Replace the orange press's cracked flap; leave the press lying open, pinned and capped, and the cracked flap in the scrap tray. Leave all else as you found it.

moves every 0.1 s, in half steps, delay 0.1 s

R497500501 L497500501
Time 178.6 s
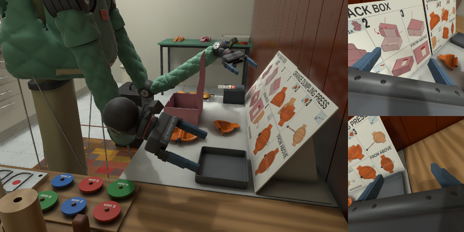C523 R519581391591537485476520405110e442621505 L588568562551533420414517452110e456615635

R497496501 L497496501
R497486501e504486499 L497486501e504484499
R498474499e504470501 L497474501e504470499
R498460499e504458499 L497460501e504458499
R497452501e505456497 L497454501e509454499
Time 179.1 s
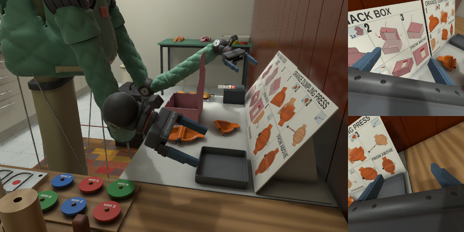C523 R519576391591537485476520405110e442619505 L588564562551533420414517452110e456612635

R499448502e506456495 L499448502e511452499
R499452502e505456497 L500452500e509454499
R497456501e504456499 L498456499e507454498
R497458501e504456499 L497460501e504456499
R497458501e504456499 L497458501e504456499
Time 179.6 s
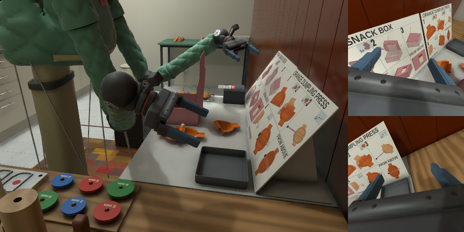C523 R519564391591537485476520405110e442607505 L589551562551533420414517452110e457600635

R497458501e504456499 L497456501e504454499
R497460501e502458501 L497460501e504456499
R497456501e504456499 L497458501e504454499
R497458501e504456499 L497460501e504456499
R497458501e504456499 L497458501e504456499
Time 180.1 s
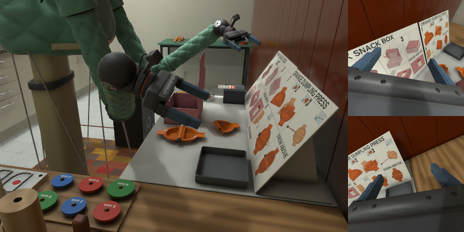C523 R519552391591537485476520405110e442596505 L589540562551533420414517452110e457589635

R497460501e502458501 L497460501e504456499
R497464501e501456503 L497462501e503456499
R497472501e500458506 L497472501e499458497
R497488501e501476504 L497488501e501476498
hold
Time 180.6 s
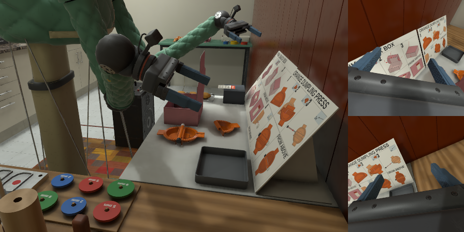C523 R519543391591538485476520405110e442585505 L588531562551533420414517452110e456578635

hold
hold
hold
R494506511498498508460 L483498495504498501460
R493516523495496517460 L468500488510496501460
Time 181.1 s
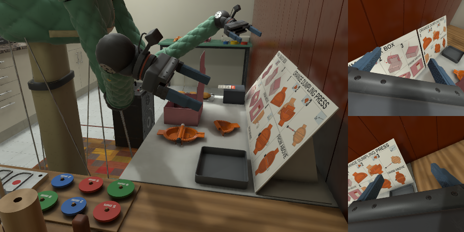C523 R519543391591538485476520405110e442584505 L588531562551533421414517452110e456577635

R490528539492494527460 L450500480516496503460
R486536550489492534460 L435500473520494504460
R481548565482488545460 L417502463525494506460
R477558579475480551460 L405502457530494505461
R470566593468468553500e399514501 L393504453532494506500
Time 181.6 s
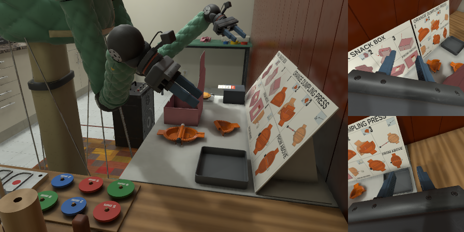C523 R516553404577562485480501402038e432586508 L572531554553549431416522451036e451579634

R466570600463454549500e378512493 L387506452532494506500
R462574601462442540500e362508486 L386506449532498506500
R462576601463430530500e353500474 L384510449530502505500e498502487
R463576597468420521500e347492460 L385518447527506507500e493504487
R465572592473412512500e354484443 L387526447525510506500e490504486
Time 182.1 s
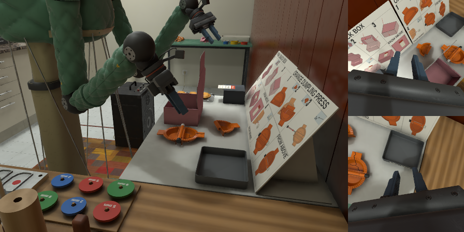C523 R507572429555583491533469411030e398588507 L543533541552568449416532457028e446581631

R466568581480412504500e371478432 L390536442524514503500e485506487
R469562570489416501500 L399548441522516503500e482508490
R474558561494424498500 L411564438520518502500e478506495
R479554552497434497500 L423580438520518502500e476506497
R484550545499446497500 L437592440518518502500e478506497
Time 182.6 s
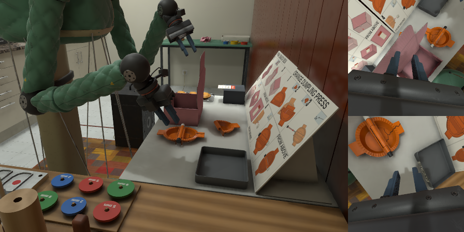C523 R500588449549586517583460461030e366583490 L517545525545579458411537475028e440583629

R490550539499456497500 L446600439519518500500e482506496
R497542529501470498500 L454602439519518500500e489504494
R501530517501484498500 L458604441519518500500e493502489
R502516507500494500500 L464602442517516499500e494502486
R499506504 L465600445517516499500e497502482
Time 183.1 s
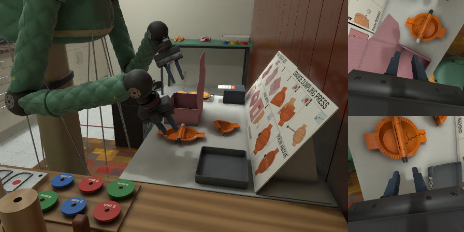C523 R498599456543585530590459487030e359579480 L504571509539586466409540496028e436585628

L470592450515514499500e500502479
L474582456513512500500e502502480
R499500502 L481566467509508499500e502502482
L490558474506506500500e502500486
L497548482504504499500
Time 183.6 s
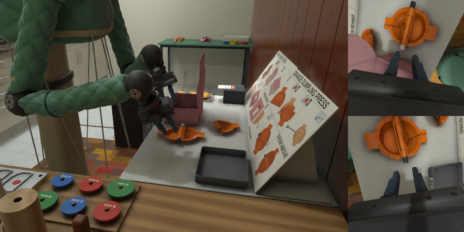C523 R498599456543585530590459487030e359580480 L498593497537589473409541511028e435585623

L501532490
L499520496500502500500
hold
hold
hold
hold
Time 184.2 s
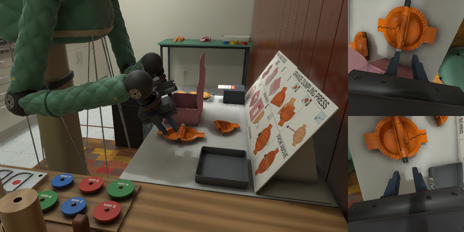C523 R498599456543585530590459487030e359579480 L498599494536589473410541513028e435585622

hold
R497500503 L497500503
hold
L497500503
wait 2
R505512506
R511526512
R518538516500498500500
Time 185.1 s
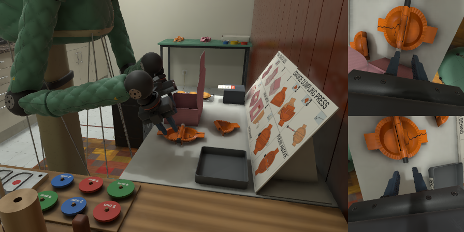C523 R499600456543585530590459487030e359580480 L498599495536589474410541513028e435585622

R520542517
R520542517
R516538516
R513530512
R508520507
